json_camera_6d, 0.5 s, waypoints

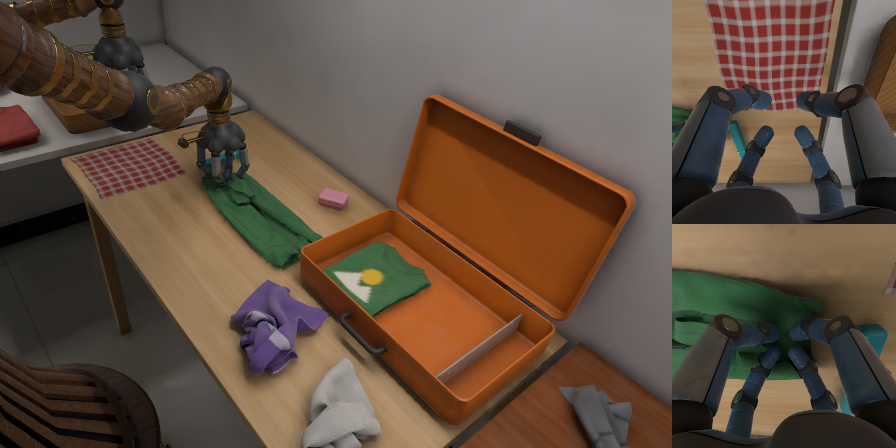R -317 -128 1487, -4 82 57, 10 -57 82, 24, tips 0 -21 176, 23 0 176, 0 22 177, -20 0 176. L -585 -343 1445, -9 79 61, -99 -14 4, 50, tips 0 35 179, 35 0 179, 0 -34 179, -34 0 179. Base. Camera 850, 8 -79 -61
{"right": {"position": [-0.317, -0.128, 1.487], "rotation": [-0.994, -0.090, 0.065, 0.105, -0.566, 0.818], "gripper": 0.024, "thumb": [0.000, -0.021, 0.176], "index": [0.023, 0.000, 0.176], "middle": [0.000, 0.022, 0.177], "ring": [-0.020, 0.000, 0.176]}, "left": {"position": [-0.585, -0.343, 1.445], "rotation": [-0.113, 0.602, -0.791, -0.990, -0.137, 0.036], "gripper": 0.050, "thumb": [0.000, 0.035, 0.179], "index": [0.035, 0.000, 0.179], "middle": [0.000, -0.034, 0.179], "ring": [-0.034, 0.000, 0.179]}, "base": [0.000, 0.000, 0.000]}

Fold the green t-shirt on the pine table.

{"right": {"position": [-0.318, -0.124, 1.488], "rotation": [-0.994, -0.091, 0.064, 0.105, -0.565, 0.818], "gripper": 0.000, "thumb": [0.000, -0.004, 0.167], "index": [-0.005, 0.000, 0.161], "middle": [0.000, -0.005, 0.161], "ring": [0.007, 0.000, 0.160]}, "left": {"position": [-0.585, -0.343, 1.445], "rotation": [-0.113, 0.601, -0.791, -0.990, -0.137, 0.037], "gripper": 0.050, "thumb": [0.000, 0.034, 0.179], "index": [0.034, 0.000, 0.179], "middle": [0.000, -0.034, 0.179], "ring": [-0.034, 0.000, 0.179]}, "base": [0.000, 0.000, -0.001]}
